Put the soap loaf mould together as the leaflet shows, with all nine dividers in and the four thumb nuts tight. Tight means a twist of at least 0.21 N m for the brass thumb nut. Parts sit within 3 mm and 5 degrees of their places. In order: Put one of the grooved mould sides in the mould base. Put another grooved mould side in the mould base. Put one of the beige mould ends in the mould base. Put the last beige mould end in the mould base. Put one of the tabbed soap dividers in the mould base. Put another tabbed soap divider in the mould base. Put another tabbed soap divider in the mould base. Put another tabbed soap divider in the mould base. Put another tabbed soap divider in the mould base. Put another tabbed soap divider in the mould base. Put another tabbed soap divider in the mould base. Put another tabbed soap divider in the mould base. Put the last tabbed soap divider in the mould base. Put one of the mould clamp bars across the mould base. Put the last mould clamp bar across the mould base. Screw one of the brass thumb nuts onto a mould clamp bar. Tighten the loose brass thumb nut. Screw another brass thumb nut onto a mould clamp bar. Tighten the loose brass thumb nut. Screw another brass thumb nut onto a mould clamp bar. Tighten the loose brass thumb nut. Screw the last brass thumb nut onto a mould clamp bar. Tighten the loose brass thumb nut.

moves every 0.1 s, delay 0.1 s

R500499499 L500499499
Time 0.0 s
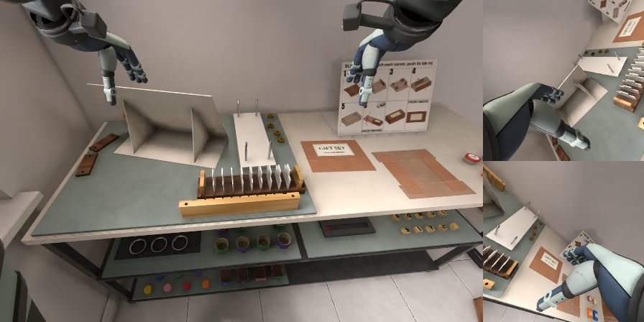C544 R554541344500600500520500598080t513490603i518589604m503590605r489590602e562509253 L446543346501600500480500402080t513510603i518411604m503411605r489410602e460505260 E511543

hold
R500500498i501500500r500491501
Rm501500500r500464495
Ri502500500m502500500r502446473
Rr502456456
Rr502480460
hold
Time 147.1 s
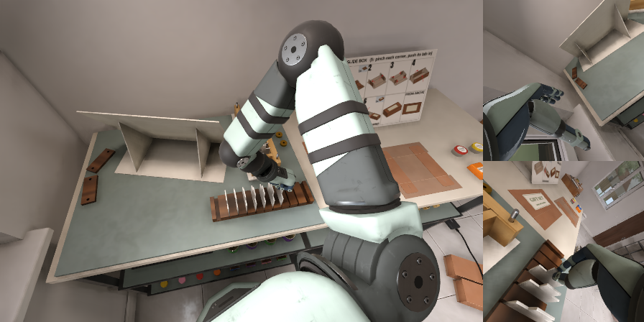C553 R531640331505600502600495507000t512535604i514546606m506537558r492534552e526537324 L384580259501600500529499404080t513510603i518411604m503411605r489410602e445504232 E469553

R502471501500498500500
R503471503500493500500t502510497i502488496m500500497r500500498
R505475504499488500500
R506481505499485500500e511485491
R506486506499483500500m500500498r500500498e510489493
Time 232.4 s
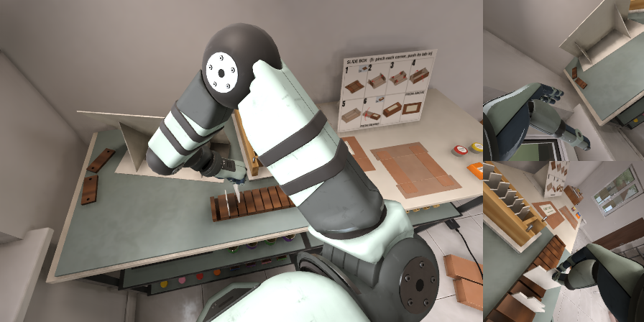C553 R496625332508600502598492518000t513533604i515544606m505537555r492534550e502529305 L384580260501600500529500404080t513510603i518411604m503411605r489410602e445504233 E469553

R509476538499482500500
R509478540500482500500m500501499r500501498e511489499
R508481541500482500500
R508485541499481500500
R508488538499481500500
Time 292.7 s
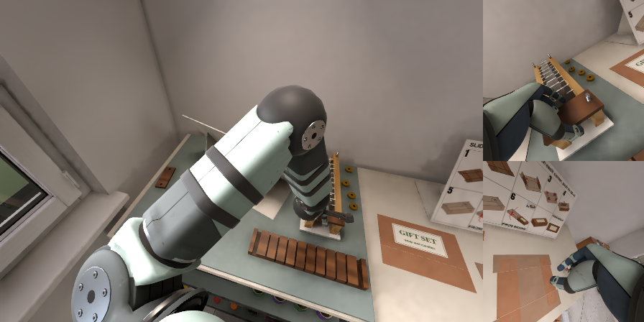C545 R684616276510599504593489536006t513526605i513552606m505537562r492534555e601544226 L567646335540591488472499404035t513494604i512428605m506464561r492466555e514538306 E542545

L497494500m500500501
L495481500
L487474502500497500500
L469479506501491502500
L453489509501485504500
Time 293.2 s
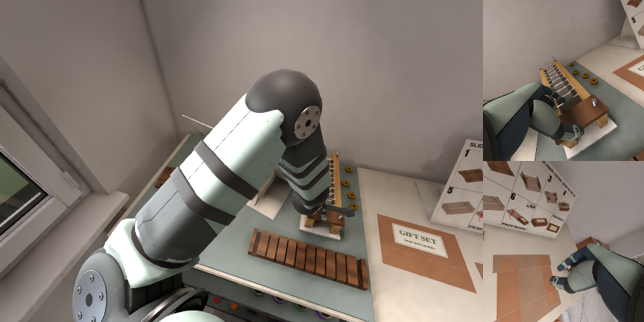C545 R684616276510599504593489536006t513526605i513552606m505537562r492534555e601544226 L561638336540591490478500403035t513494604i512428605m506464562r492466556e509531304 E542545

L445497511501482504500
L445501511500481504500
L445502511500481505500
L444502512500481506500
L445501511500481505500
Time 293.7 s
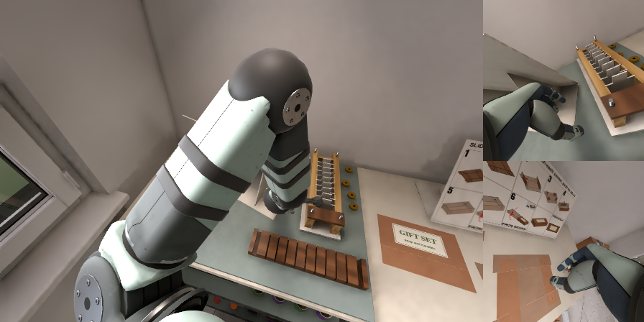C545 R684616276510599504593489536006t513526605i513552606m505537562r492534555e601544226 L532638343533594503511500401035t513494604i512428605m506464562r492466556e506527303 E542545

L444501511499480505500
L445502511498481505500
L444503512498481505500
L445503513498481505500
L445503514498481505500
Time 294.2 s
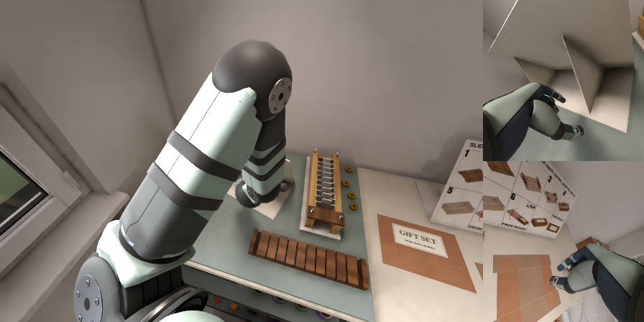C545 R684616276510599504593489536006t513526605i513552606m505537562r492534555e601544226 L503639350522597510545499411035t513494604i512428605m506464562r492466556e500526309 E542545

L446504514498481504500
L446505515498481504500
L447505516497481504500
L446506518497482504500
L447507519497483503500
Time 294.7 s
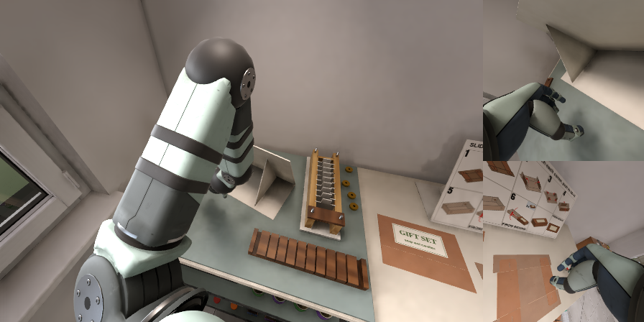C545 R684616276510599504593489536006t513526605i513552606m505537562r492534555e601544226 L475642358511599511573500431035t513494604i512428605m506464562r492466556e489529319 E542545

L447508520497484503500
L448509522497485503500
L449510524497485502500
L451511525497485502500
L451513527497485502500
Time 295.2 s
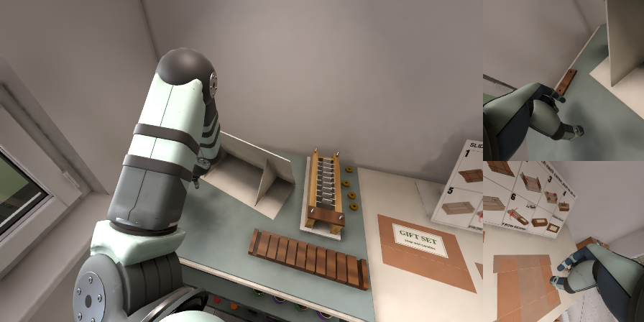C545 R684616276510599503593489536006t513526605i513552606m505537562r492534555e602544226 L448647371504600507589500455035t513494604i512428605m506464562r492466556e475536329 E542545

L453514528497485502500
L453515529496485502500
L454514529496485501500
L459513526497486501500
L471511518499490501500
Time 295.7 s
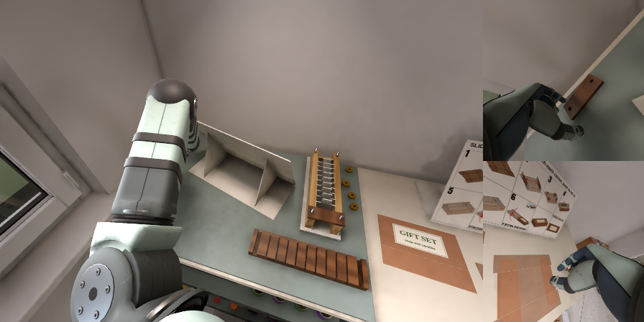C545 R684616276510599503593489536006t513526605i513552606m505537562r492534555e602544226 L423656386500600500598500481035t513494604i512428605m506464562r492466556e465553338 E542545

L483508510500495501500
L493504504
L499500500
hold
hold
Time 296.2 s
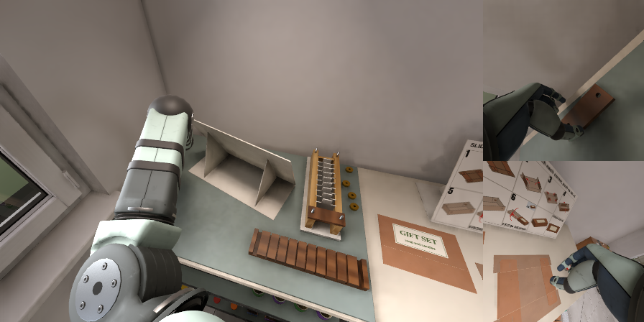C545 R684616276510599503593489536006t513526605i513552606m505537562r492534555e602544226 L419658389500600500599500485035t513494604i512428605m506464562r492466556e463559340 E542545

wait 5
L501499498
L502499498
hold
hold
hold
